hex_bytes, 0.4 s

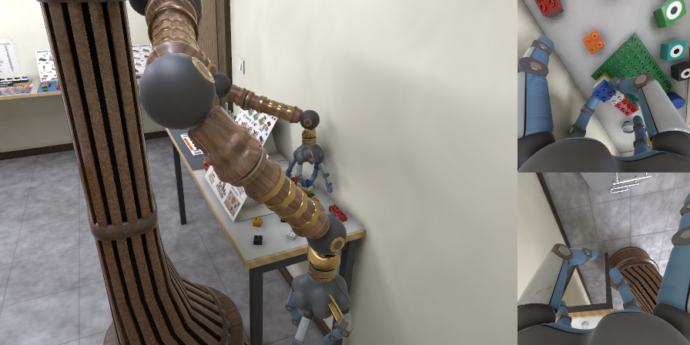R 136 746 636, -1 100 0, -85 0 52, 41, tips 0 -31 179, 146 0 157, 0 30 179, -145 0 159. L 218 800 1489, 3 100 -4, -70 -1 -71, 30, tips 0 26 178, 116 0 177, 0 -24 178, -115 0 177. Base. Camera 864, 0 45 89, 100 0 0

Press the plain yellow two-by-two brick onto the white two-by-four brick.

800800800800800800C988008008008008008008008008008008008008538776B18058267ABCEA80082180D8BC80079D8007C280A73280078C800800800
